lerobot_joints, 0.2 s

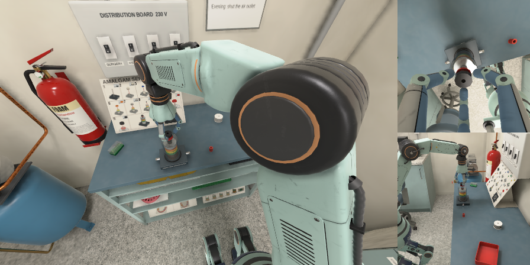R joints -29 17 77 -5 76 166, 454 243 185, 0 1 -100, -72 -69 -1, 42, tips 0 -29 146, 25 14 147, -25 15 147. Torso joints 161. Base. Head -11 46. Camera 60 194 573, 68 -14 -72, -20 -98 0
{"j1.pos": -29.3, "j2.pos": 16.9, "j3.pos": 77.3, "j4.pos": -5.2, "j5.pos": 75.8, "j6.pos": 166.2, "grip.pos": 30, "thumb_x.pos": 0.0, "thumb_y.pos": -29.2, "thumb_z.pos": 146.0, "index_x.pos": 25.3, "index_y.pos": 14.5, "index_z.pos": 146.5, "middle_x.pos": -25.3, "middle_y.pos": 14.8, "middle_z.pos": 146.5, "t1.pos": 161.2, "forward.pos": 0.0, "left.pos": 0.0, "turn_left.pos": 0.0, "pan.pos": -11.5, "tilt.pos": 45.9}

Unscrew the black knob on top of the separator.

{"j1.pos": -29.3, "j2.pos": 16.8, "j3.pos": 77.4, "j4.pos": -5.2, "j5.pos": 75.7, "j6.pos": 166.3, "grip.pos": 30, "thumb_x.pos": 0.0, "thumb_y.pos": -29.3, "thumb_z.pos": 146.0, "index_x.pos": 25.4, "index_y.pos": 14.6, "index_z.pos": 146.5, "middle_x.pos": -25.5, "middle_y.pos": 14.2, "middle_z.pos": 146.4, "t1.pos": 161.2, "forward.pos": 0.0, "left.pos": 0.0, "turn_left.pos": 0.0, "pan.pos": -11.6, "tilt.pos": 45.9}
